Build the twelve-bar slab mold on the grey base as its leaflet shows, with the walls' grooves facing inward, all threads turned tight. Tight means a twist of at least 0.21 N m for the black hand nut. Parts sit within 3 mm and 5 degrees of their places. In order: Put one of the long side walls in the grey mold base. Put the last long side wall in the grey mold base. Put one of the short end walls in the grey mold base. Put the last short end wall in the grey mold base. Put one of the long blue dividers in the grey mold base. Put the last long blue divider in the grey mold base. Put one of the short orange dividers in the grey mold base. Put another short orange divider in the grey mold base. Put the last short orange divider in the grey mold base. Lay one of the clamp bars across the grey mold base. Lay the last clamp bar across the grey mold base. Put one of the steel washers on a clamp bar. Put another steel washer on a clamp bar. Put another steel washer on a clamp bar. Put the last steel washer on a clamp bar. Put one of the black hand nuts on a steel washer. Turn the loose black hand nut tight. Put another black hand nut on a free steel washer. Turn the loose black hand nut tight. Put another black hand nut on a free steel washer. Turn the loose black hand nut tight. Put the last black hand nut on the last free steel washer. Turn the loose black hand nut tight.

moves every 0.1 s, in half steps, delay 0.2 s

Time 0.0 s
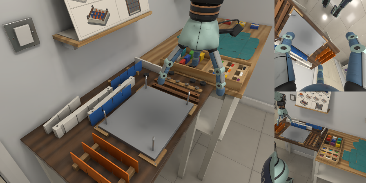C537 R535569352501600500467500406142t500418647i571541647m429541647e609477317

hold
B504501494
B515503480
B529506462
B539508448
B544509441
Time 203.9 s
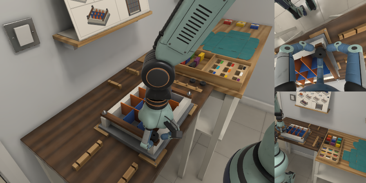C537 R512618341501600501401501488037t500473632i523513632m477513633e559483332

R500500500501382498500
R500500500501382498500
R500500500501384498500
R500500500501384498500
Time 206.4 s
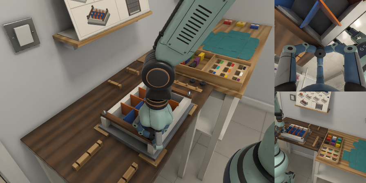C537 R512619341500600501593500462022t500480631i516510631m484508631e559483332

R502498501499604502500t500512493i483490488m518492488
R502498501499610502500t500513491i481489485m520491485
R502498501499610502500t500515490i479488482m522489482
R502498501499612502500t500516489i478487481m523488481
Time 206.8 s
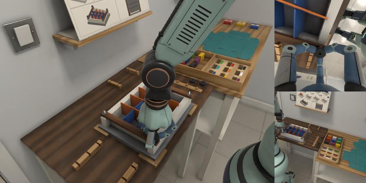C537 R512619341500600501561501420022t500480631i516510631m484508631e559483332

R503498499499610502500
R504498500499610502500
R504498500499610502500m523489481
R503498499500610500500
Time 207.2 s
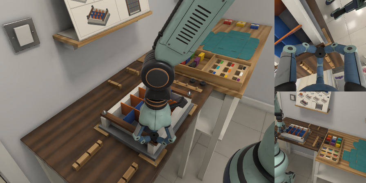C537 R512619341500600502482501402022t500480631i516509631m484508632e558483332

R503498499500608500500
R503498499499608502500
R504498497499610502500
R504498497499612502500
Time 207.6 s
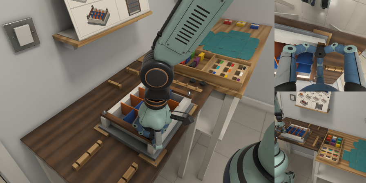C537 R512619342501600502416502446022t500481631i516510631m484508632e558483332

R504498497501612503500
R502498496501608503500
R502498496499608502500
R501498498499610502500
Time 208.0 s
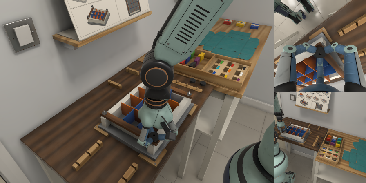C537 R512619342501600501404500527021t500481631i516510631m484509632e558483332

R501498498500610500500
R501498498502610501500m524489480
R499498497501612503500
R499498497501608503500
